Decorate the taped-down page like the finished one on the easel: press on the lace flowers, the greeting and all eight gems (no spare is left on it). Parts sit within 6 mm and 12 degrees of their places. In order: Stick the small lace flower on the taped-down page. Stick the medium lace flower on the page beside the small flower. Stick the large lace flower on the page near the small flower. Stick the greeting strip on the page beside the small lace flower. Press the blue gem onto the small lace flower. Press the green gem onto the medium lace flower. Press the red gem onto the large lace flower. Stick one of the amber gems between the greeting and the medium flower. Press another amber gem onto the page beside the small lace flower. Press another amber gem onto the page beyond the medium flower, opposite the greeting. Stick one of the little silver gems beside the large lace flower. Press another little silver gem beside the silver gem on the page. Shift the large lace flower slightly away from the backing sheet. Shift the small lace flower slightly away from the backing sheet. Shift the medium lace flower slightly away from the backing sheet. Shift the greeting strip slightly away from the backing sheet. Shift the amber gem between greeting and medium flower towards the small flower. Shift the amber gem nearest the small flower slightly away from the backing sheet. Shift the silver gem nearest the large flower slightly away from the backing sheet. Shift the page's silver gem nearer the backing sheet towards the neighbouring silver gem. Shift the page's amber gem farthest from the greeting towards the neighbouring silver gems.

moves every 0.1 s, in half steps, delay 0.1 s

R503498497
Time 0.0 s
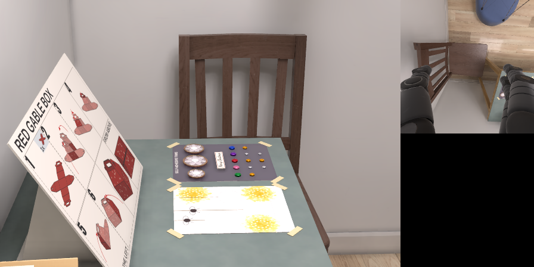C524 R575569654500600500506500400152t500408677i515590678m485590678e660439714

B501501503
B505505512
B510510525
B515515537
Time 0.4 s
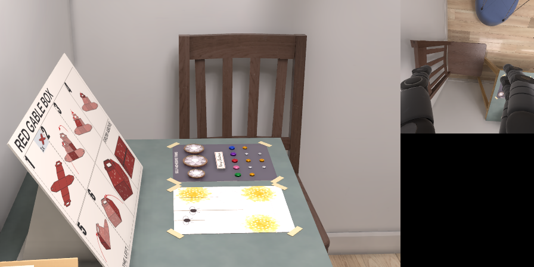C524 R572569650499600499508499400152t500408677i515590678m485590678e656439712

B520519548
B524523557
R502496499 B526527565
B528529572
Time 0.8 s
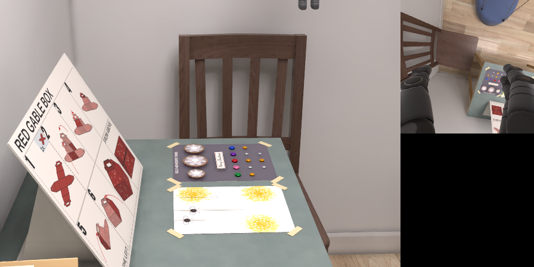C524 R554570615500600499523499403152t500408677i515590678m485590678e630439692

B530531576
B531532578
B531532578
B530531576
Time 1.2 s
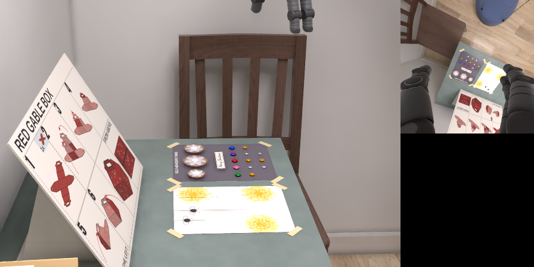C524 R538569560500600500544500410152t500408677i515590678m485590678e596439653

B528529571
B525526564
B522523556
B519519546
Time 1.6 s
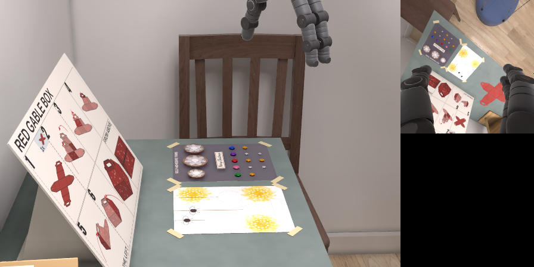C524 R534569508500600500562500421152t500408677i515590678m485590678e572439610

B514514535
B509509523
hold
hold
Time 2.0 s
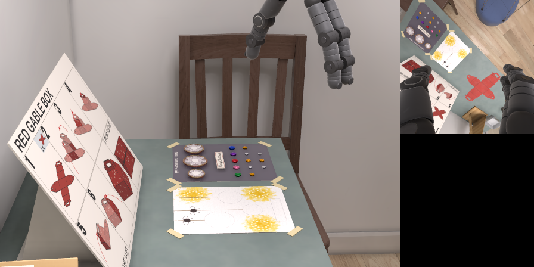C524 R536569485500600500569500427152t500408677i515590678m485590678e563439586

hold
hold
hold
hold
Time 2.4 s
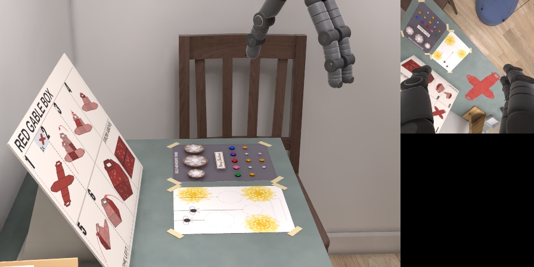C524 R536569485500600499569499427152t500408677i515590678m485590678e562439586

hold
hold
hold
hold
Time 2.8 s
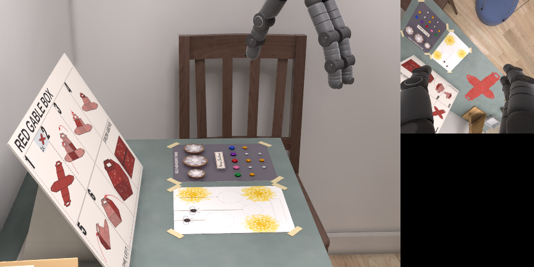C524 R536569485500600499568500427152t500408677i515590678m485590678e562439585

hold
hold
hold
hold
hold
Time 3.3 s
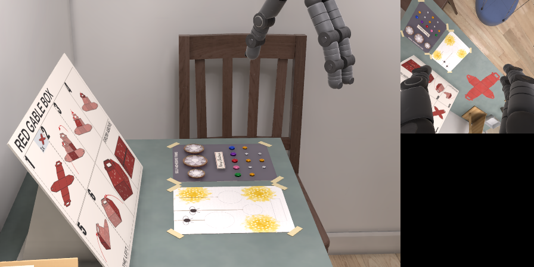C524 R536569485500600499568500427152t500408677i515590678m485590678e562439585

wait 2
R501502502500498500500t500503500i500497500m500497500e487514506
R498510507500496500500t500512500i500489500m500489500e474528513
R495518512500492500500i500488500m500488500e462542520
R491524515500490500500t500510499i500489499m500489499e457552524
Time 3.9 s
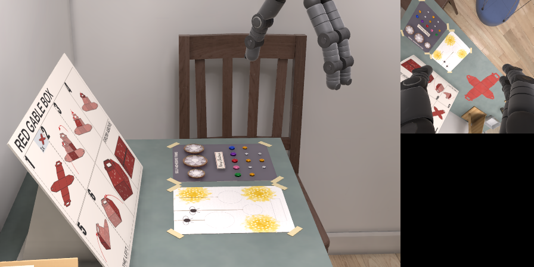C524 R535570486500600499570499428151t500413677i515586679m485586679e560441587

R488528518500488500500t500508499i500490499m500490499e455556526
R489530520501486502500t500507500i500489500m500489500e466546521
R489530522501486502500t500506500i500488500m500488500
R491532521500488500500t500506500i500488500m500488500
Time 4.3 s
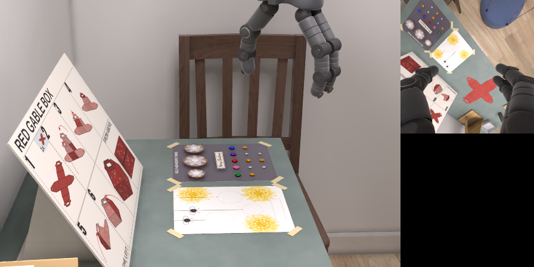C524 R532577490500600499576499435123t500425677i515571678m485571678e552451592

R489532520500488500500t500507500i500488500m500488500
R487532520501486502500t500508500i500488500m500488500
R487532520501486502500t500508500i500488500m500488500
R489532522500486500500t500509500i500488497m500488497
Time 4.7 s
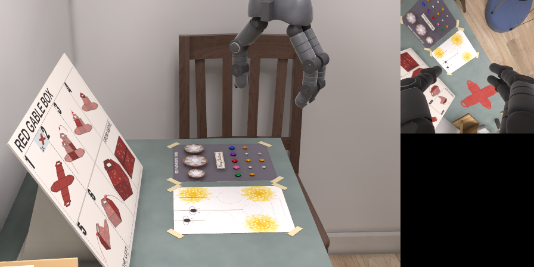C524 R529585494500600500582500442101t500433677i515557678m485557678e550455594

R489530522500486500500t500509500i500488492m500488492
R489530522500488500500t500510500i500487486m500487486
R487532520501488502500t500510500i500488485m500488485
R487532520501486502500t500510497i500489490m500489490
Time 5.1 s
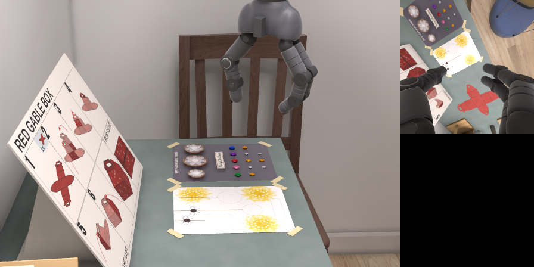C524 R526592499501600500587499451073t500444677i515540670m485540670e548459597

R489532520500486500500t500512489i500497495m500497495
R489532522500488500500t500512485i500498499m500498499
R487532522500488500500t500512486i500498500m500498500
R487530520499486502500t500510491
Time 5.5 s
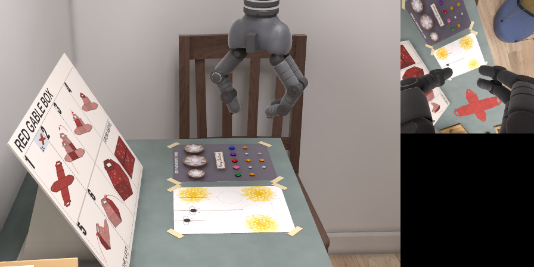C524 R523600504501600500592499460050t500459667i515532660m485532660e545463599

R487530520501486502500t500504501i500498499m500498499
R489530522500486500500t500503503i500493498m500493498
R489532520500488500500t500498500i500499500m500499500
R489532522501488502500t500500497
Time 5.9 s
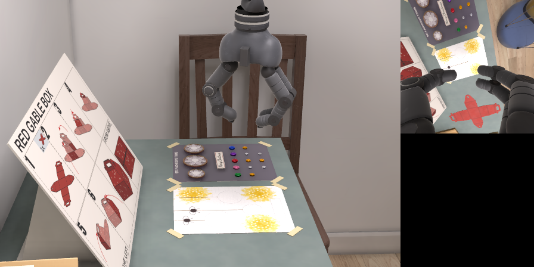C524 R519607508501600500595499470038t500467662i515528660m485528660e544467601

R487530520501486502500t500502497i500503501m500503501
R487530520500486500500
R489532522500488500500
R487532522499488502500
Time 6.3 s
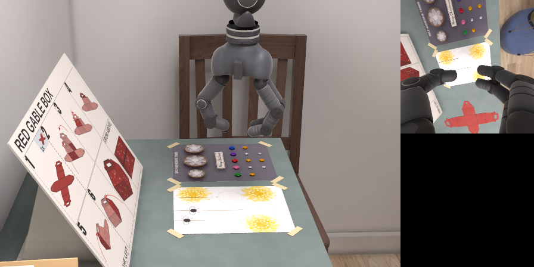C524 R516615513501600500598499479037t500469659i515529660m485529660e542472603

R487532522501486502500
R489532520500486500500
R488530518500486500500
R487530520500486500500
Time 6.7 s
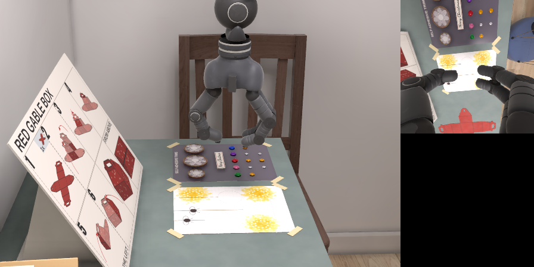C524 R513622517500600500599500489037t500470659i515529660m485529660e540476605

R487530522501488502500
R489528520501488502500
R492524517500490500500
R493518512498492501500
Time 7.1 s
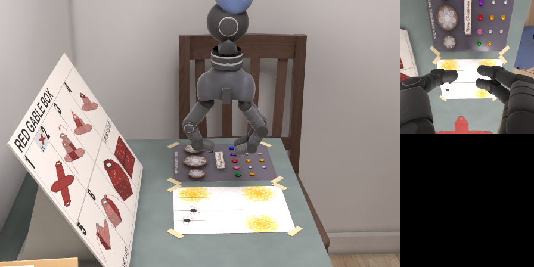C524 R510630522500600500600500499037t500470659i515529660m485529660e539479606

R496512509499494502500
R500506506501496502500
hold
hold
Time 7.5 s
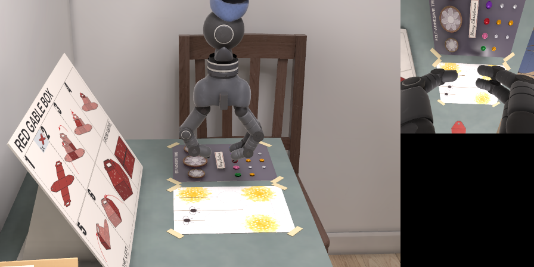C524 R508633524500600500600500504037t500470659i515529660m485529660e538482607

hold
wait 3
R504494499
hold
R504494499
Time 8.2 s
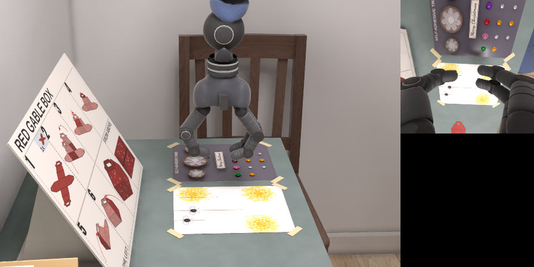C524 R508633524500600500600500504037t500470659i515529660m485529660e538481607

hold
hold
R488514516
R471534531
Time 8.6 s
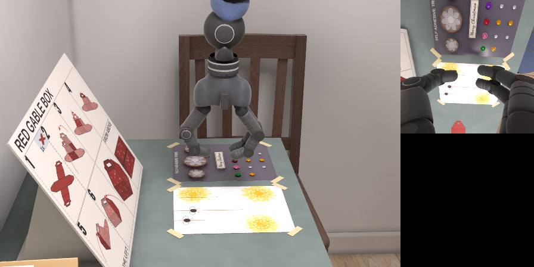C524 R508633524500600500600500504037t500470659i515529660m485529660e538481607

R456550545500498500500
R451552550
R461542541
R476526527
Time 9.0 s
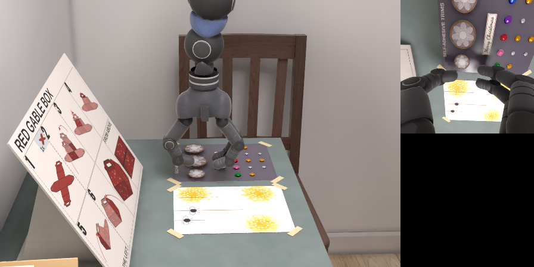C524 R498644534501600500600499505037t500470659i515529660m485529660e536488610

R491510513
hold
hold
hold
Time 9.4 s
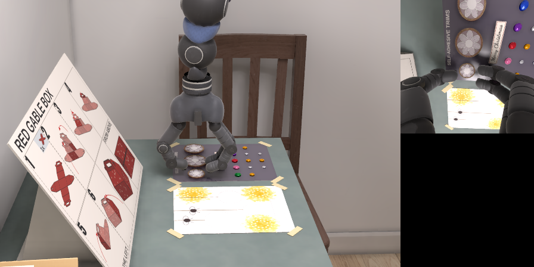C524 R496647536500600500600500505037t500470659i515529660m485529660e536491611

R502504499
R502512499
R502512501
R502508501
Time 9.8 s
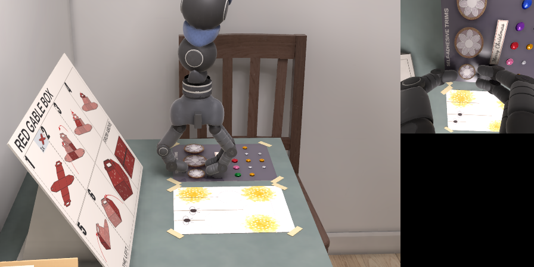C524 R496649536500600500600500505037t500470659i515529660m485529660e535491611

R502510501
R502512499
R502506499
hold
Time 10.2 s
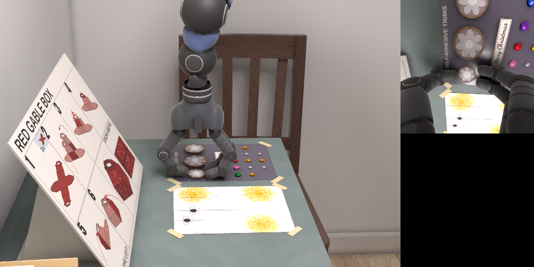C524 R496651537500600500600500505037t500470658i515529660m485529660e534493610

hold
R502500499
R502498499t500504500i500496500m500496500
R502496499t500505500
Rt500505500i500495500m500496500
Rt500499500i500496500m500496500
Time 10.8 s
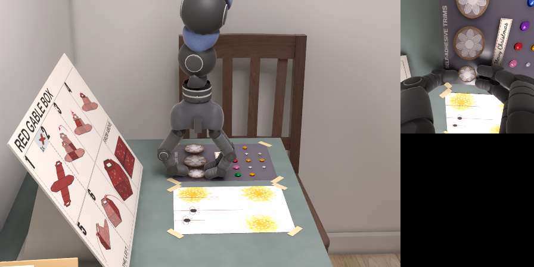C524 R496651537500600500600500505032t500472658i515527660m485526660e534493610

Rt500498500i500496501m500496501
Ri500496501m500496501
Ri500499500m500495500
Ri500501500m500495500
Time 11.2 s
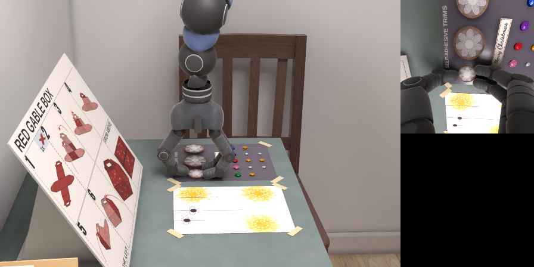C524 R496651537500600500600500505028t500471659i515522661m485522660e534493610

Rt500502500i500499500m500499500
Rt500504499i500497499m500499499
Rt500505499i500496499m500498499
R502494499m500496499
R502490499i500496499m500496499
R502488499t500503499i500496499
R502482499
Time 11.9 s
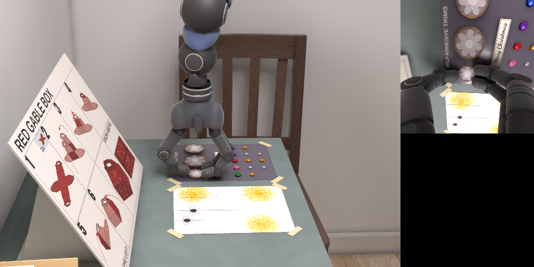C524 R496650537500600500600500505025t500473659i515521660m485520661e535492611

R504478501
R506478498
R520480482
R538482463
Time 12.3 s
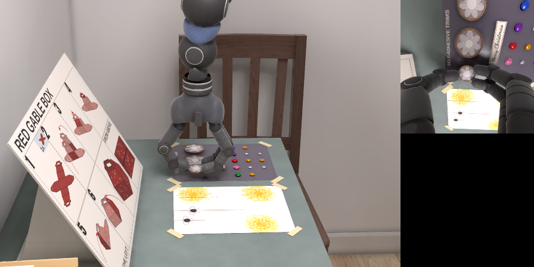C524 R496647536500600500600500505025t500473659i515521660m485520660e536491612

R555482442500498500500
R567482426
R574488420
R576498422
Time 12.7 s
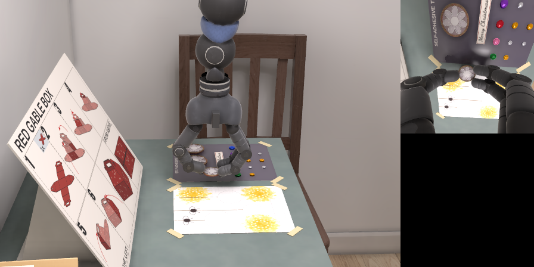C524 R506643525499600500600501505025t500473659i515521660m485520660e534487604

R572506427
R564512435
R547516452
R531518469498500499500
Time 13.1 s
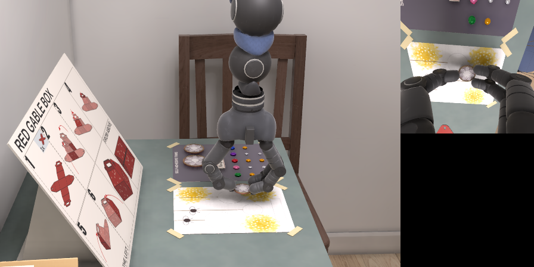C524 R521645509499600501600501505025t500473659i515521660m485520660e530484588

R517512487
hold
hold
R502496499
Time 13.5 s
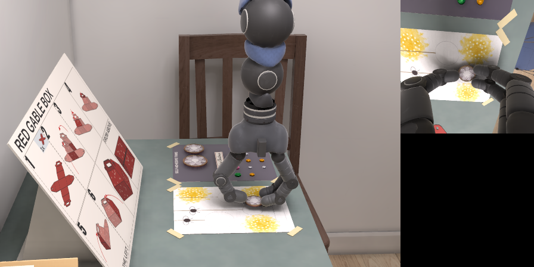C524 R525648505500600500600500505025t500473659i515521660m485520660e528486583

R501498498
R497502497
R495508497
R498512499
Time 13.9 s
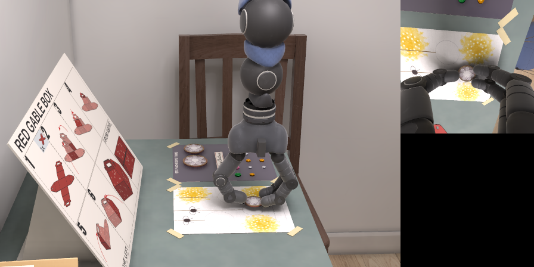C524 R524648504500600500600500506025t500473659i515521660m485520660e528486583

R500512500
R502506499
hold
R500502500
